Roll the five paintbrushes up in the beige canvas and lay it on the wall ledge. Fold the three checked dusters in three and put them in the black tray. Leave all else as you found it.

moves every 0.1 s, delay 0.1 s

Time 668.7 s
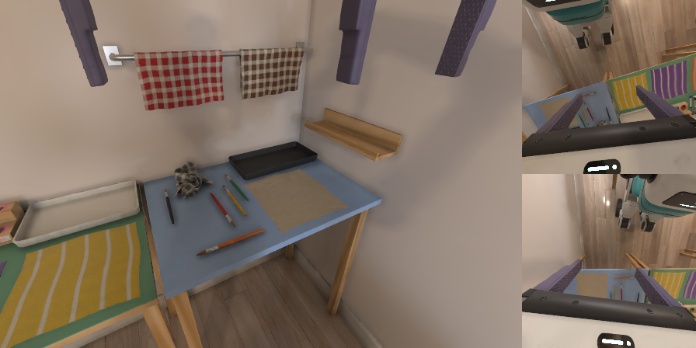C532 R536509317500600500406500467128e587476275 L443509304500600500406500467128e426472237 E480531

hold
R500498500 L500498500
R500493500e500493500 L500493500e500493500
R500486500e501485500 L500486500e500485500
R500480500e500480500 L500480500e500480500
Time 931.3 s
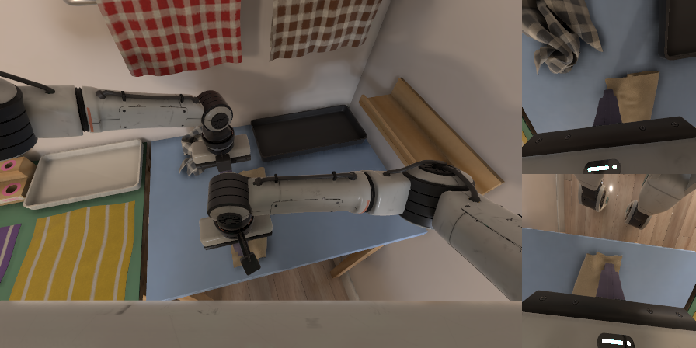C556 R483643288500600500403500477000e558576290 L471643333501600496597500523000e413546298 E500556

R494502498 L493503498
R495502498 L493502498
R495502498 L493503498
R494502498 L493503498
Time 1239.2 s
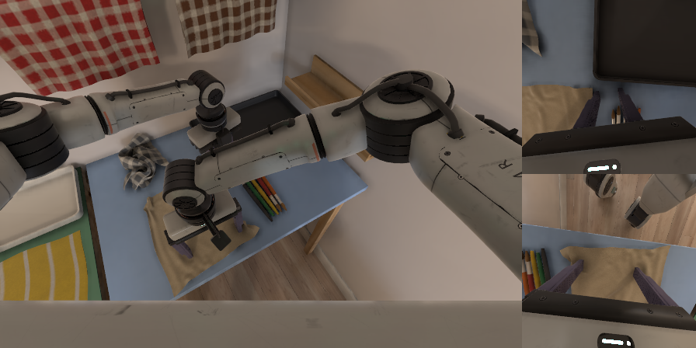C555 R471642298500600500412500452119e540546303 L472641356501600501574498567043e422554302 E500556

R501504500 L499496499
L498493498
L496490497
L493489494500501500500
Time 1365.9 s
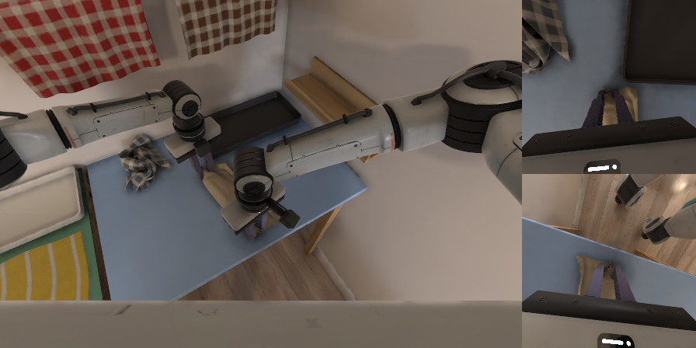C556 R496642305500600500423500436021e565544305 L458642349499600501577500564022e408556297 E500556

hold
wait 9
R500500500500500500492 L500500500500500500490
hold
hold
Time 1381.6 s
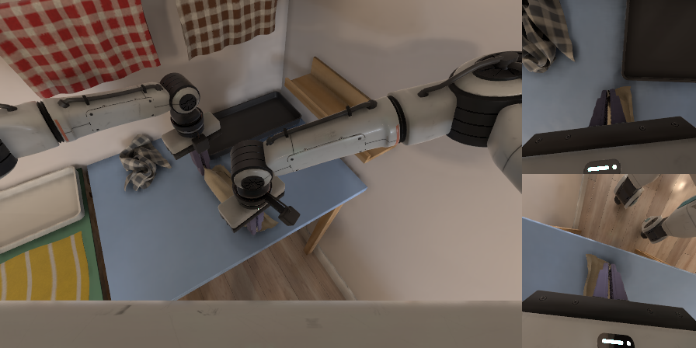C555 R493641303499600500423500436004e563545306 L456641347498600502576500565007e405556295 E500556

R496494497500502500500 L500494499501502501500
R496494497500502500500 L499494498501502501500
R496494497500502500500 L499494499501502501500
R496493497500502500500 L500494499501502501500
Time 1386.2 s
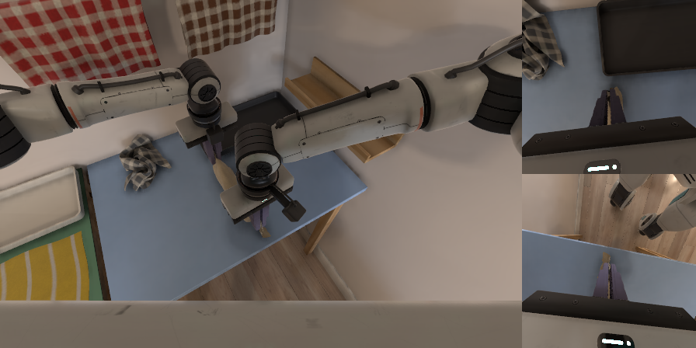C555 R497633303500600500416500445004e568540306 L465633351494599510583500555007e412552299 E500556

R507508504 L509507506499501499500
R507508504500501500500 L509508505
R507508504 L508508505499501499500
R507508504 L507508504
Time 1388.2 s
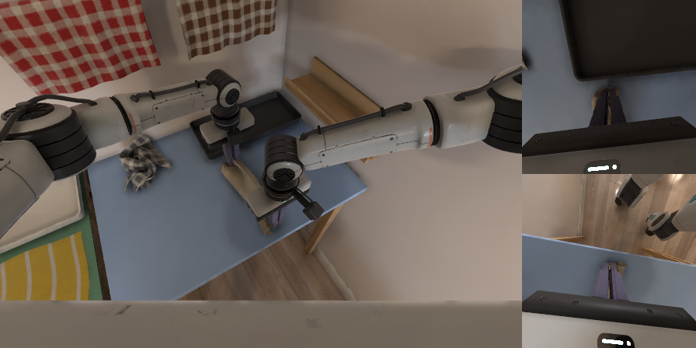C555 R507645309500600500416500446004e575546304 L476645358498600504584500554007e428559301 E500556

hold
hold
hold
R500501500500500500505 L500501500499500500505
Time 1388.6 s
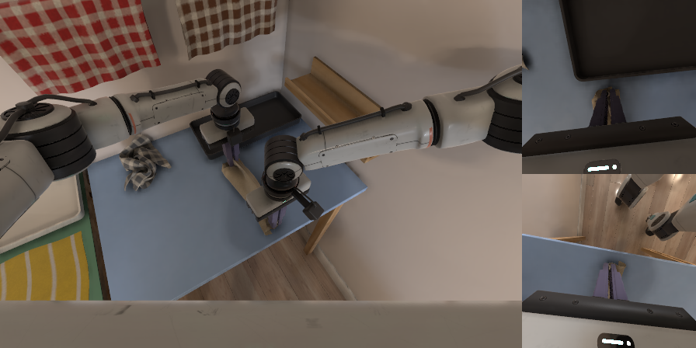C555 R507645309500600500416500446004e575546304 L476645358498600504584500554007e428559301 E500556

hold
L500500500500500500500
R500500500
L500500500500500500497
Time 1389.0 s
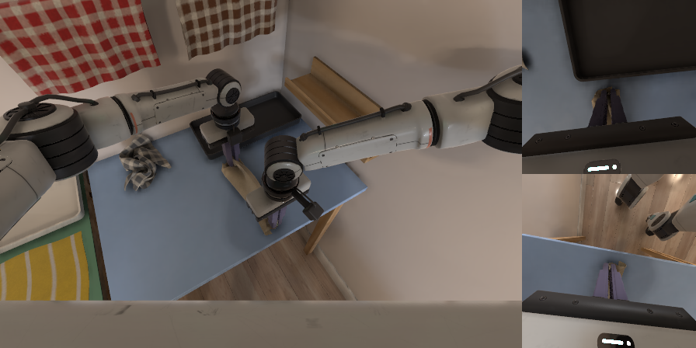C555 R506645309500600500416500446004e575546304 L476645358498600503584500554012e429559301 E500556

hold
hold
hold
hold
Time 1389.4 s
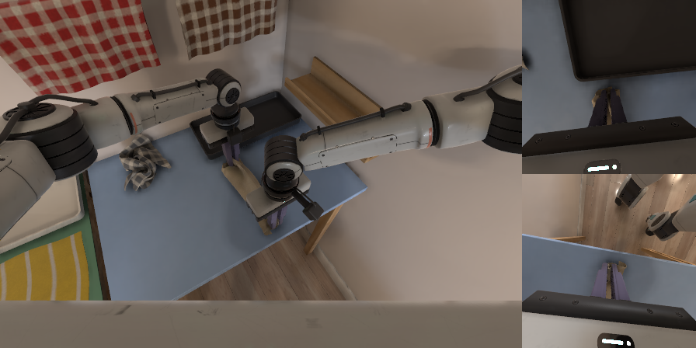C555 R507645309500600500416500446009e575546304 L476645358498600503584500554009e429559301 E500556

hold
hold
hold
hold
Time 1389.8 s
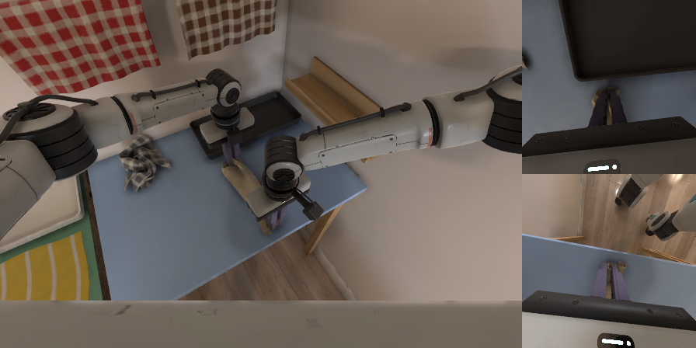C555 R507645309500600500416500446009e575546304 L476645358498600503584500554009e429559301 E500556

hold
hold
hold
hold
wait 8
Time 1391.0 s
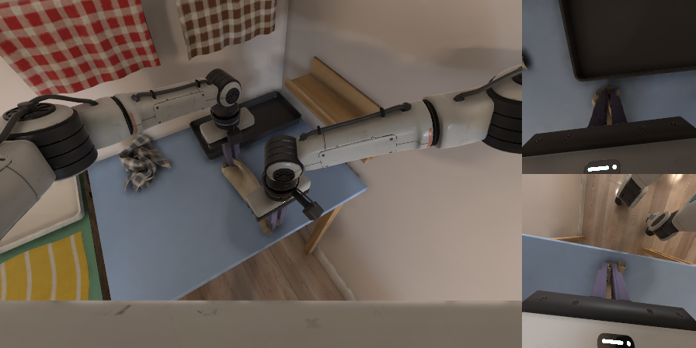C555 R507645309500600500416500446009e575546304 L476645358498600503584500554009e429559301 E500556

hold
hold
hold
hold
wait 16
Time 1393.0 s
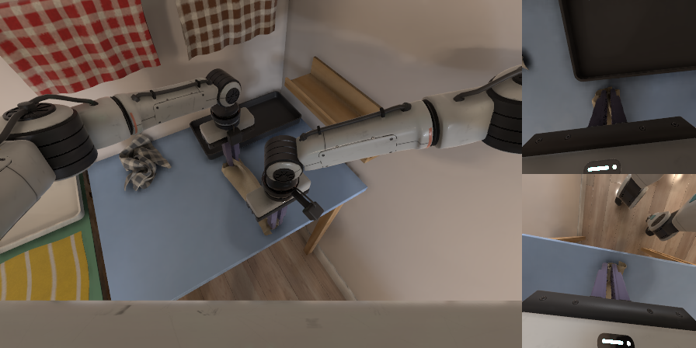C555 R507645309500600500416500446009e575546304 L476645358498600503584500554009e429559301 E500556

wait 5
R500500500500500500509 L500500500500500500509
hold
hold
hold
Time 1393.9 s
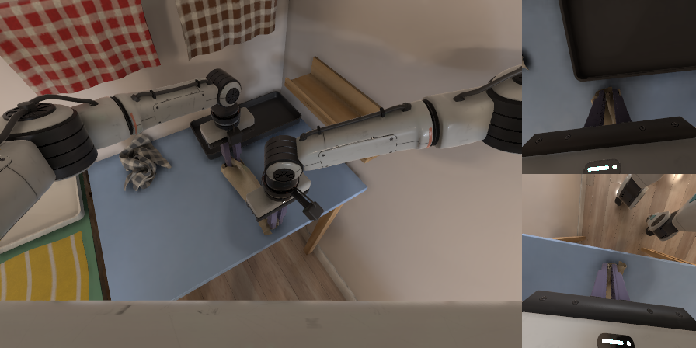C555 R506645309500600500416500446009e575546304 L476645358498600503584500554018e429559301 E500556

hold
hold
hold
hold
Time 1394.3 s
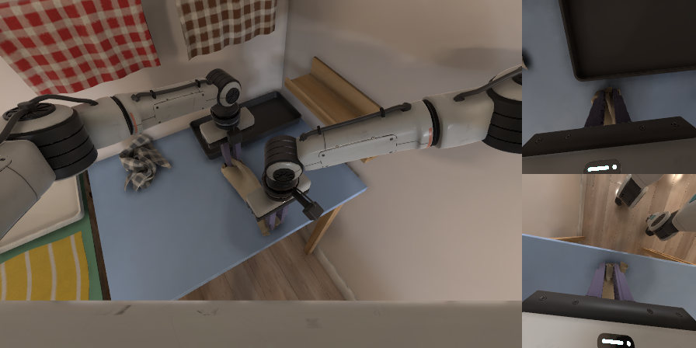C555 R507645309500600500416500446018e575546304 L476645358498600503584500554018e429559301 E500556

hold
hold
hold
hold
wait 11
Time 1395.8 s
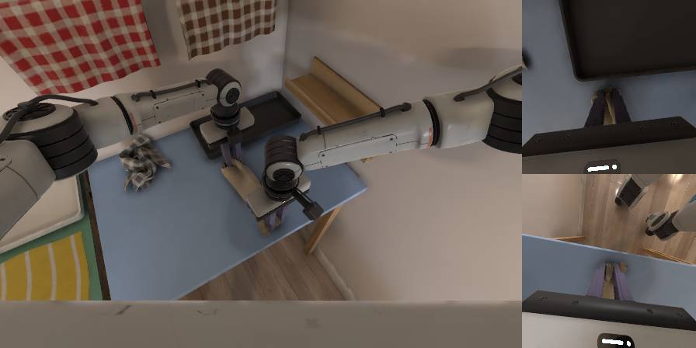C555 R507645309500600500416500446018e575546304 L476645358498600503584500554018e429559301 E500556

hold
hold
hold
hold
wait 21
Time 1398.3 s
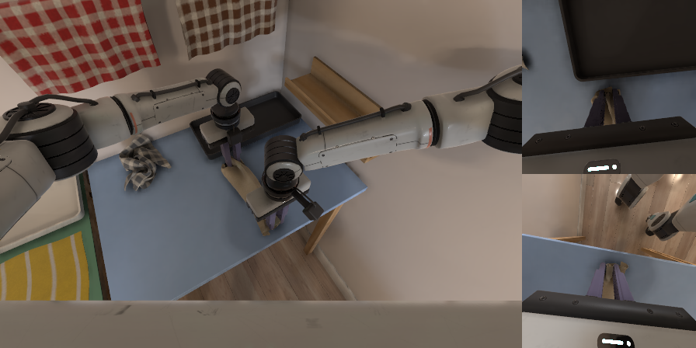C555 R507645309500600500416500446018e575546304 L476645358498600503584500554018e429559301 E500556

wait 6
R500499500
R500498500500500500503 L500498500500500500503
R500496500 L500496500
R500494500500500500506 L499494500500500500506
R499492500 L499493500
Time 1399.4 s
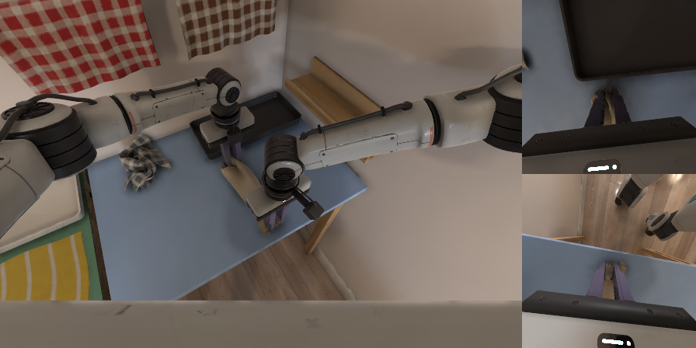C555 R507644309500600500416500446018e575546304 L476644358498600503584500554018e428559301 E500556

R498491500500500500522e499493501 L499491501501500500523
R498491499e498492501 L499490500
R497492498500500500525 L499490500500500500526
R497492498 L498491500500500500500
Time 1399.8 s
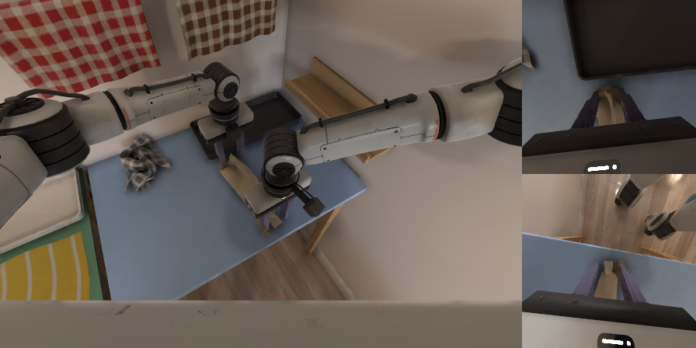C555 R506640309500600500416500446046e575543304 L475640358498600504584500554047e426557301 E500556

R497493498 L498493500
R498495499500500499500 L498495500501500501500
R499498499 L500496500
R499499500 L500498500
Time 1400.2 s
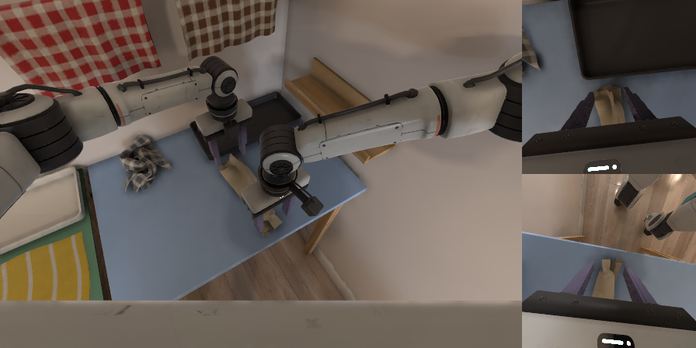C555 R505638308500600500416500446069e574542305 L474637358497600505584500554070e425556301 E500556

hold
R500500500
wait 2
R500500498 L501500498
R500499495500500500494 L502499496
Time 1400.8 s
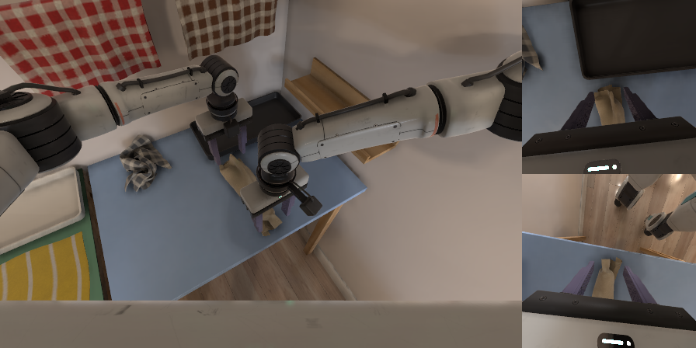C555 R505638308501600500416501446069e574542305 L474637358497600505584500554070e425555301 E500556

R499497491 L503499494
R498496487500500500487 L505498491500500500503
R497495484 L507497489
R497495482500500500493 L508497487500500500505
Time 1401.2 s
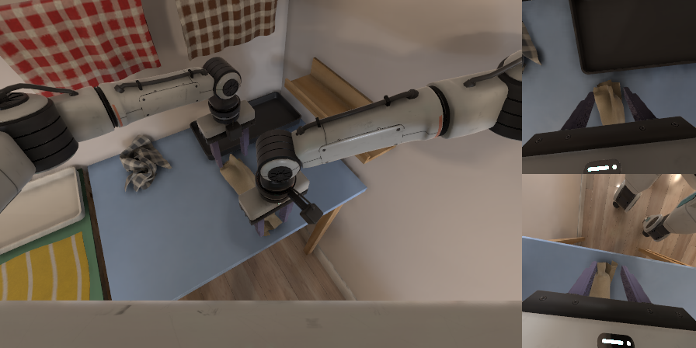C555 R504636303501600500416500446056e574542305 L476636354497600505584500554070e424555301 E500556

R496495482 L508497486
R496496483 L508498486499500500500
R495497484e495495502 L509499485498500499500
R495498485500500500495e492497502 L510499484498500499503e497498500
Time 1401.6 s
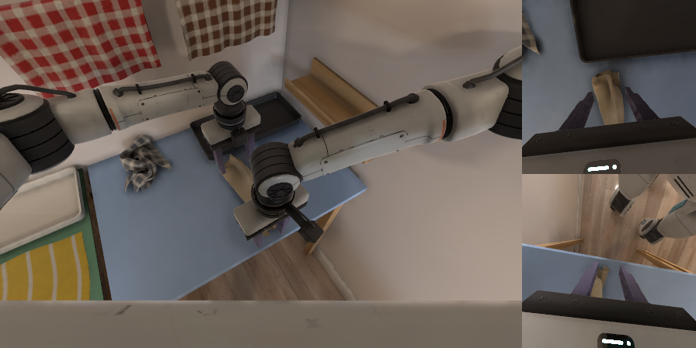C555 R502634295500600500415500447049e572541305 L480635348497600505584500554075e422556301 E500556

R495498486 L509500483499501499500
R494499486 L510500483499501499500
R494499487 L510501483498500499500
R495499487500500500495 L510501484497500499504
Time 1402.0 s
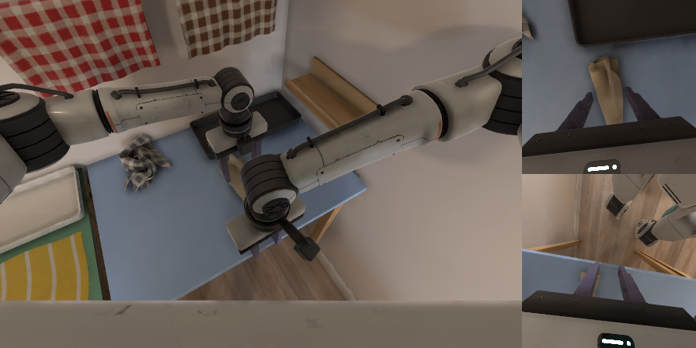C556 R501630290500600500415501448044e571537305 L487631342499600503585499552078e423552303 E500556

R495499488 L509502484
R496500490 L508502486499500499500
R497500493 L506504489499500499500
R498500496 L504506493
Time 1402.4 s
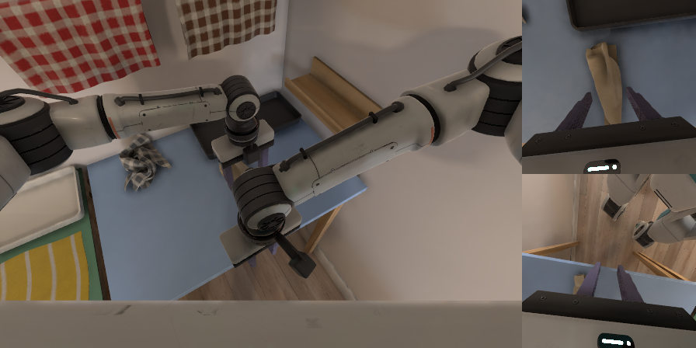C556 R500629285501600501415501448039e567538306 L490632335500600501585499552082e423553302 E500556

L503508495
L501509497
L501509499
L501508499
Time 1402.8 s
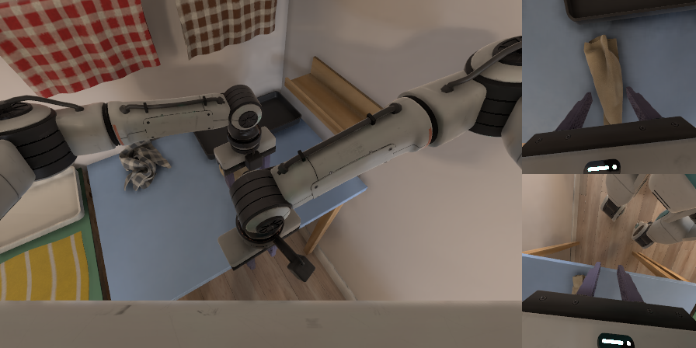C556 R499629285500600500415501448039e567538306 L491636334500600500585500552082e424555302 E500556

L501508499
L500508500
L500507500
L500507500
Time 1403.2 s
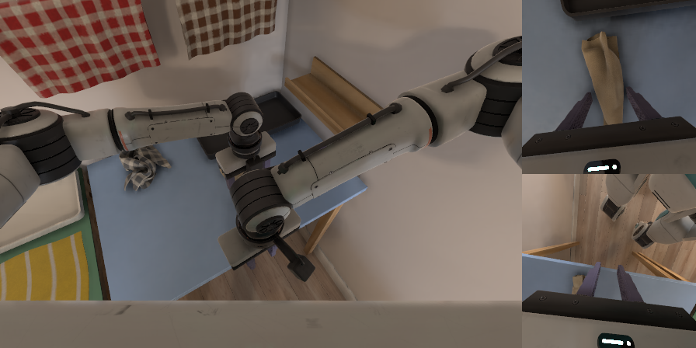C556 R499629285500600500415501448039e567538306 L492639333500600500585500552082e425557302 E500556

L500507500
L500506501
L500504500
L500502500
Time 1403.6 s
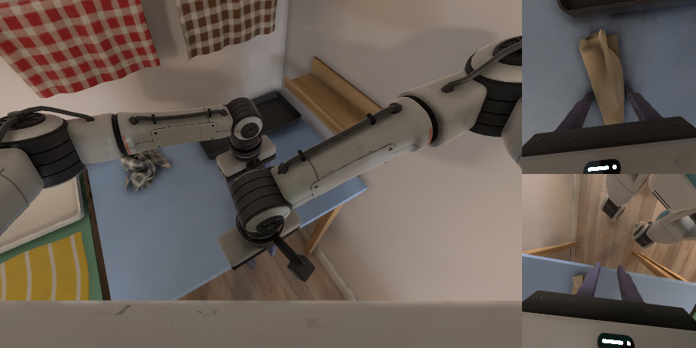C556 R499629285500600500415501448039e567538306 L492642333500600500585500552082e425558301 E500556

hold
hold
hold
L500500500500500500497
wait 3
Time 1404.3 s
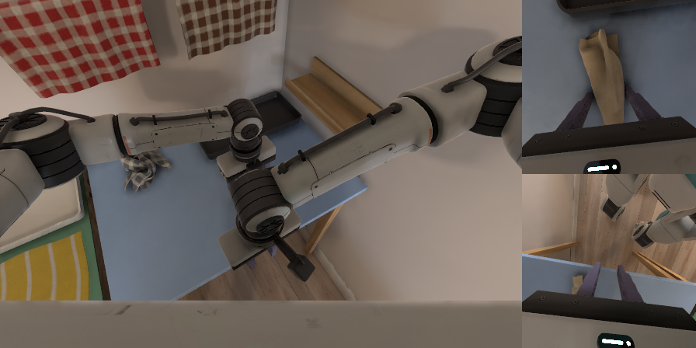C556 R499629285500600500415501448039e567538306 L492642333500600500585500552079e425559301 E500556

L499500500500500500497
hold
L500500500500500500497
hold
